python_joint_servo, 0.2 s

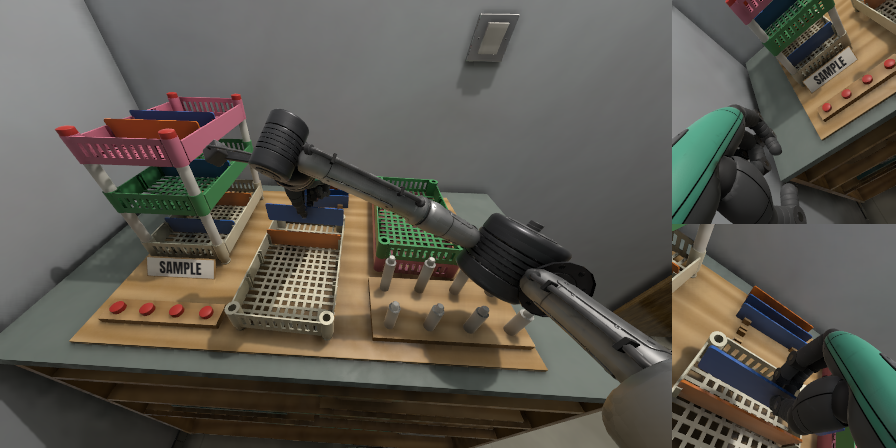R joints 79 13 -63 100 29 -109 76, 535 15 1009, 9 -2 -100, 97 -24 9, 0, tips 15 41 124, 24 54 125, 6 54 125, -10 41 60, -21 40 54. L joints 120 134 -67 132 111 -92 -6, 227 445 1112, 0 0 -100, -99 15 0, 19, tips 17 -23 107, 17 -71 107, 7 -44 74, -10 -40 66, -21 -39 60. Torso joints 235. Base. Camera 148 -9 1295, 76 -9 -64, -10 -99 1
right.servo_j([1.370, 0.235, -1.107, 1.750, 0.499, -1.905, 1.319])
right.gripper.move(0.000)
right.move_thumb(0.015, 0.041, 0.124)
right.move_index(0.024, 0.054, 0.125)
right.move_middle(0.006, 0.054, 0.125)
right.move_ring(-0.010, 0.041, 0.060)
right.move_little(-0.021, 0.040, 0.054)
left.servo_j([2.095, 2.333, -1.171, 2.304, 1.934, -1.612, -0.106])
left.gripper.move(0.019)
left.move_thumb(0.017, -0.023, 0.107)
left.move_index(0.017, -0.071, 0.107)
left.move_middle(0.007, -0.044, 0.074)
left.move_ring(-0.010, -0.040, 0.066)
left.move_little(-0.021, -0.039, 0.060)
torso.move(0.235)
base.move(0.000, 0.000, 0.000)

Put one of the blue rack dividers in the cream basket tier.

right.servo_j([1.404, 0.234, -1.190, 1.899, 0.594, -2.017, 1.500])
right.move_thumb(0.017, 0.059, 0.116)
right.move_index(0.022, 0.045, 0.121)
right.move_middle(0.006, 0.045, 0.120)
right.move_ring(-0.010, 0.041, 0.058)
right.move_little(-0.021, 0.040, 0.053)
left.move_index(0.017, -0.071, 0.108)
left.move_middle(0.006, -0.044, 0.074)
